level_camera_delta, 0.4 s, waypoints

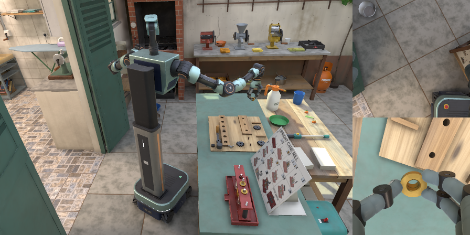R 571 896 1677, -4 100 -3, -95 -5 -32, 21, tips 0 -19 144, 12 20 146, -12 19 146. L -309 847 2310, 24 90 36, 83 0 -55, 126, tips 0 75 145, 12 -74 147, -12 -74 147. Base. Camera 1100, -2 53 85, 100 4 0

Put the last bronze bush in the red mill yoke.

R500499501500500500486t500529485i500473489m500475489 L500500501500500500500 B457486442
